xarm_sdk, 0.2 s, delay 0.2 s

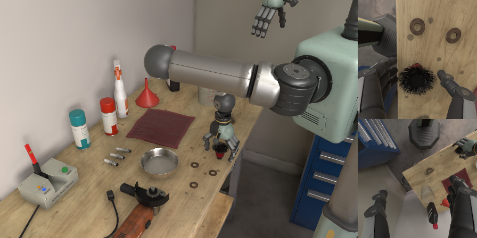R 431 -154 1339, 0 0 -100, 0 100 0, 126, tips 0 -75 145, 23 74 147, 0 74 147, -23 74 147. L 347 168 939, 1 -1 -100, 90 43 0, 85, tips 0 53 145, 23 -50 147, 0 -50 147, -23 -50 147. Camera -301 899 1780, 63 -51 -58, -63 -78 0
right.set_servo_cartesian([430.6, -154.3, 1338.8, -179.9, -0.2, 179.9])
right.set_gripper_position(850)
right.move_thumb(0.0, -75.3, 145.1)
right.move_index(23.0, 73.6, 146.7)
right.move_middle(0.0, 73.6, 146.7)
right.move_ring(-23.0, 73.6, 146.7)
left.set_servo_cartesian([347.2, 168.3, 939.3, 179.8, 0.7, 115.8])
left.set_gripper_position(575)
left.move_thumb(0.0, 52.7, 145.2)
left.move_index(23.0, -50.3, 146.9)
left.move_middle(0.0, -50.3, 146.9)
left.move_ring(-23.0, -50.3, 146.9)

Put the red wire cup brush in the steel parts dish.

right.set_servo_cartesian([430.4, -154.3, 1338.8, -179.9, -0.1, 179.9])
left.set_servo_cartesian([346.8, 168.3, 936.6, 179.8, 0.7, 115.7])
left.set_gripper_position(547)
left.move_thumb(0.0, 48.7, 145.2)
left.move_index(23.0, -47.8, 146.9)
left.move_middle(0.0, -47.8, 146.9)
left.move_ring(-23.0, -47.8, 146.9)
